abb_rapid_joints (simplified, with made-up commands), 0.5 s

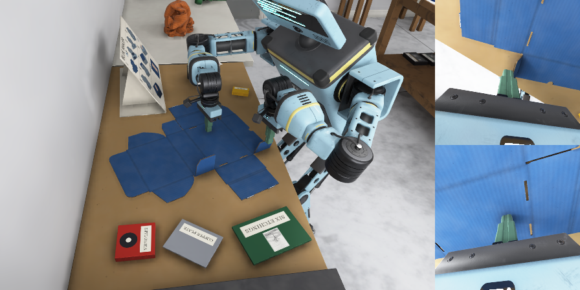R joints 118 27 -86 104 85 -93 76, 489 -88 15, 1 -1 -100, 1 -100 1, 0. L joints 121 40 -77 131 97 -101 93, 371 142 84, -1 1 -100, 2 -100 -1, 0. Torso joints 304. Base. Camera 992 829 841, -39 -65 -66, -87 49 3
T_ROB_R: MoveAbsJ [117.9,27.3,-85.7,104.1,85.0,-93.3,76.0], v10, fine, tool0;
T_ROB_R: g_MoveTo 0.0;
T_ROB_L: MoveAbsJ [121.4,39.6,-76.7,131.3,97.1,-100.7,93.2], v10, fine, tool0;
T_ROB_L: g_MoveTo 0.0;
Set_torso [304.2];
Set_base [0.0,0.0,0.0];

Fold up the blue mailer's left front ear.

T_ROB_R: MoveAbsJ [117.2,27.2,-86.1,104.0,84.8,-92.6,75.8], v10, fine, tool0;
T_ROB_L: MoveAbsJ [117.7,27.0,-82.9,125.1,88.2,-96.6,98.7], v200, fine, tool0;
T_ROB_L: g_MoveTo 0.3;
Set_base [0.0,-0.1,0.0];
